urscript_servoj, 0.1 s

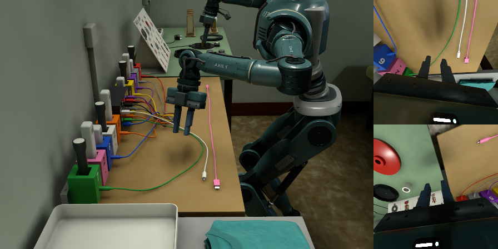R joints 86 73 -75 116 87 -90 33, 433 -330 181, 22 3 -98, -15 99 0, 26. L joints 109 102 -110 121 66 -92 97, 316 523 114, 9 33 -94, -98 22 -1, 26. Torso joints 313. Base. Camera 24 1534 638, 24 -87 -43, -97 -25 -2
servoj([1.5067, 1.2828, -1.3120, 2.0200, 1.5163, -1.5724, 0.5794]) # right
rq_move(194) # right
servoj([1.8940, 1.7769, -1.9144, 2.1084, 1.1548, -1.6111, 1.6862]) # left
rq_move(195) # left
set_torso([0.313])
set_base([0.000, 0.000, 0.0000])

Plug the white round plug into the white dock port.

servoj([1.5052, 1.2835, -1.3132, 2.0210, 1.5146, -1.5706, 0.5799]) # right
servoj([1.9093, 1.8662, -1.9439, 2.0968, 1.1208, -1.6391, 1.7620]) # left
set_base([0.000, 0.000, -0.0001])
